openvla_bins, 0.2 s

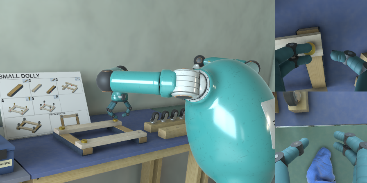R 303 41 2006, -29 96 2, -65 -21 73, 47, tips 0 -32 146, 12 32 147, -12 32 146. L -94 135 1718, -4 98 20, 86 -7 51, 31, tips 0 25 129, 12 -23 130, -12 -24 130. Base. Camera 535, 9 -98 -19

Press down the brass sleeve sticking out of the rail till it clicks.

128 128 128 128 128 128 94 128 128 128 128 128 128 128 128 128 128 135 129 128 128 128 64 128 128 128 128 128 128 128 128 128 128 128 128
